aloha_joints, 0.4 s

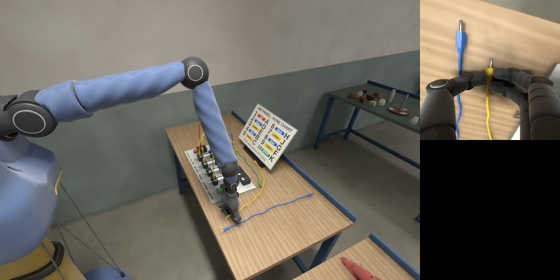R joints -1 102 -108 92 18 9 73, -79 -922 856, -1 -1 -100, 96 27 -1, 7, tips 0 -17 159, 15 15 159, -15 10 160. Torso joints 923. Base. Camera -727 -630 1847, 79 -23 -57, -30 -95 -2
[-0.009, 1.780, -1.883, 1.608, 0.308, 0.161, 1.283, 0.05, 0.000, -0.017, 0.159, 0.015, 0.015, 0.159, -0.015, 0.010, 0.160, 0.923, 0.000, 0.000, 0.000]

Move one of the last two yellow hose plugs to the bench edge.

[-0.011, 1.792, -1.882, 1.616, 0.309, 0.166, 1.281, 0.00, 0.000, -0.014, 0.157, 0.015, 0.011, 0.158, -0.015, 0.006, 0.158, 0.923, 0.000, 0.000, 0.000]
